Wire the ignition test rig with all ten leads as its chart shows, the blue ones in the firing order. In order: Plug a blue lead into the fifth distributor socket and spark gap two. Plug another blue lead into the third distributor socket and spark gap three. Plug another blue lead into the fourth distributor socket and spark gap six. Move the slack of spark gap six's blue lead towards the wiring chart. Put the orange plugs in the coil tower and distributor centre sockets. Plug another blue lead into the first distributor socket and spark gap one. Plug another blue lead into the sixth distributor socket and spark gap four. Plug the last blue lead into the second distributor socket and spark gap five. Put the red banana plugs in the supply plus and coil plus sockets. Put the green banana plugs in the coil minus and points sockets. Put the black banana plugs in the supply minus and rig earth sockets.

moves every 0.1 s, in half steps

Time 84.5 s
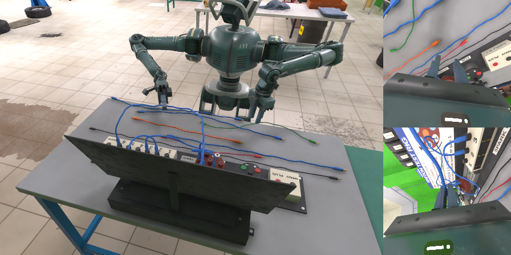C540 R471640458517517403497598517005e426610574 L572648446493600497543500410032e645585477

R472428451501512502500
R473426443501516502500e507448455
R475430436500518500500e511440447
R475436429500518500500
R475444422500518500500
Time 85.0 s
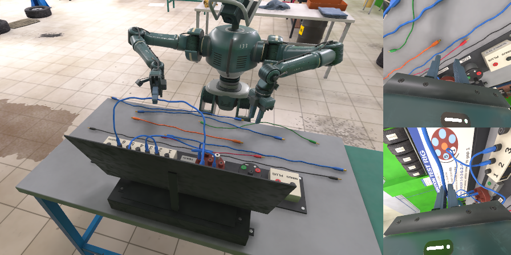C540 R464620442503518402500598518005e428596561 L572649446493600497543500410032e645585477

R476454416500516500500
R473462413500516500500
R474472410500514500500
R475482409501514502500e543474424
R477494411503512500500e548480423
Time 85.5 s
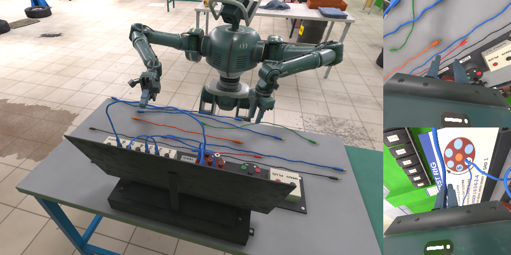C540 R457610418489518402502598518005e438587541 L572649446493600497543500410032e645585477

R475500409502510499500e550492423
R475506409503508500500
R475508412503508500500
R479508421503508500500e555522430
R483508433503508500500e552528439
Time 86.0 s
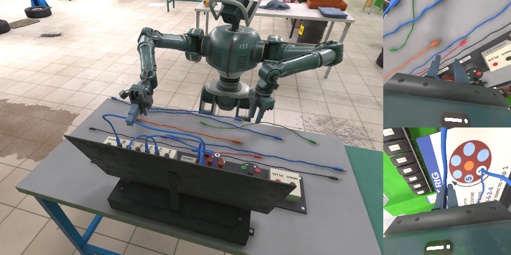C540 R451610395482520404504598520005e453587520 L572648446493600497543500410032e645585477

R486508453e542520456
R492506472500504500525e529516472
R495502486500502500500e514510485
hold
hold
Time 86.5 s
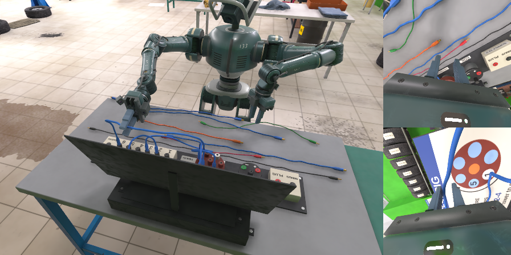C540 R449611386478521405505598520028e460591513 L572648446493600497543500410032e645585477

hold
hold
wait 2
R501500512
R502498526
R503492548
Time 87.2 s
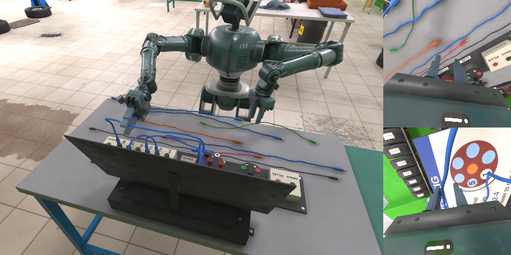C540 R449611389478521405505598520030e457590516 L572649446493600497543500410032e645585477

R506488565
R510486582
R512486591
R511488586
R509490573e465488560
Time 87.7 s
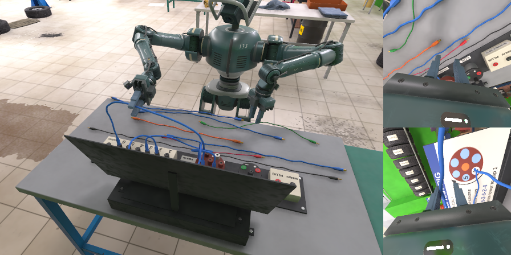C540 R452607410478521405505598520030e442587534 L572648446493600497543500410032e645585477

R506494552e479490543
R504498532e487496527
R501500514e494498512
hold
hold
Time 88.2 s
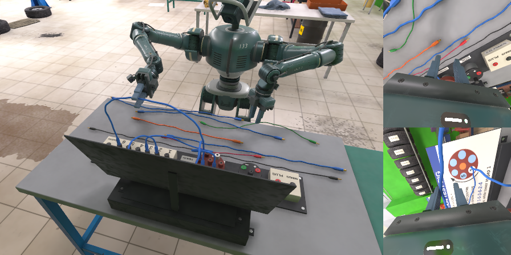C540 R452606418478521405505598520030e438585541 L572648446493600497543500410032e645585477

hold
R500500497500500500478
R499498496
R500494493
R498490487
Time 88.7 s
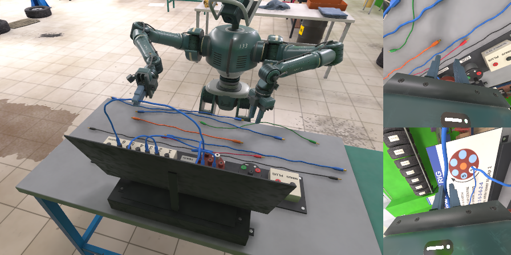C540 R452605417478521405505598520008e439585540 L572648446493600497543500410032e645585477

R492486469497500500500
R489484448496500501497
R488484427494500502500
R485484412490500503500
R484490407490500503500
